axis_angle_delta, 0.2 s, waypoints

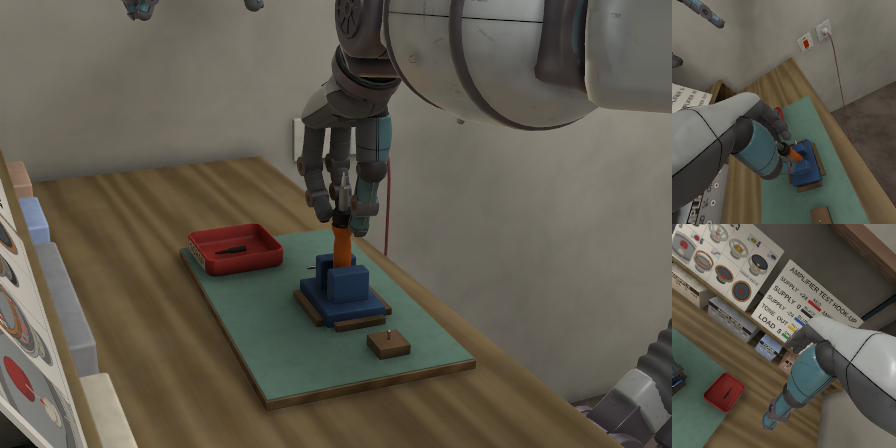R 535 -450 315, 0 0 -100, 100 0 0, 119, tips 21 -14 152, 30 130 154, 6 130 155. L 487 -202 126, -1 1 -100, 5 100 1, 31, tips 22 -33 153, 34 -84 154, 9 -83 154. Camera 963 510 451, -51 -78 -37, -84 54 2

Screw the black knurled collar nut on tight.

right position: 0.0 0.0 0.0; rotation: -0.97 0.26 0.03 0.1
left position: 0.0 0.0 0.0; rotation: -0.02 -0.02 1.00 16.5; gripper: 3.0; thumb: 0.0 0.0 0.0; index: 0.0 0.1 0.0; middle: 0.0 0.0 0.0
